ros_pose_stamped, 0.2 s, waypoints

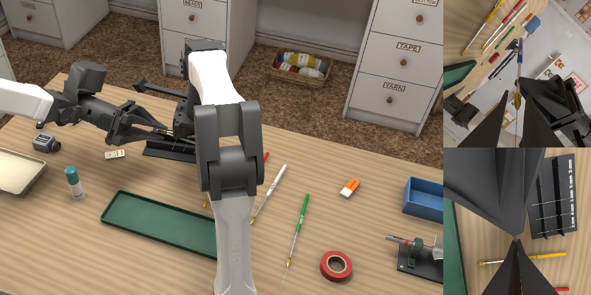R 437 -76 929, 11 14 -98, 99 7 12, 3. L 434 -41 931, -7 -97 -22, 49 -23 84, 22. Camera -261 -332 1642, 68 15 -71, 23 -97 2
right_pose: {position: {x: 0.4370, y: -0.0765, z: 0.9293}, orientation: {x: -0.674, y: -0.733, z: -0.091, w: 0.008}}
right_gripper: {position: 0.0028}
left_pose: {position: {x: 0.4343, y: -0.0410, z: 0.9313}, orientation: {x: 0.762, y: 0.178, z: -0.187, w: 0.594}}
left_gripper: {position: 0.0218}

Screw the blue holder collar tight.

right_pose: {position: {x: 0.4372, y: -0.0766, z: 0.9292}, orientation: {x: -0.674, y: -0.733, z: -0.091, w: 0.008}}
right_gripper: {position: 0.0000}
left_pose: {position: {x: 0.4338, y: -0.0410, z: 0.9312}, orientation: {x: 0.743, y: 0.226, z: -0.222, w: 0.589}}
